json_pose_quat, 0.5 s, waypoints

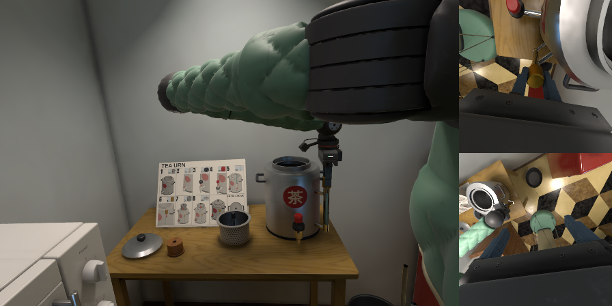R 687 1 704, 0 0 -100, 0 -100 0, 110. L 645 228 243, 0 0 -100, 100 8 0, 29. Base. Camera -262 317 595, 93 27 -25, 26 -96 -8
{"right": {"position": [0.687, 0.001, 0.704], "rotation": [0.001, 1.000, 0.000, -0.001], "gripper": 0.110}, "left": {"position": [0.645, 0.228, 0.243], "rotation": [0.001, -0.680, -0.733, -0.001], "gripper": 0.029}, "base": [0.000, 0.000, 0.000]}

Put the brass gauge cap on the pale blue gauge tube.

{"left": {"position": [0.645, 0.229, 0.234], "rotation": [0.002, -0.680, -0.733, -0.001], "gripper": 0.000}}
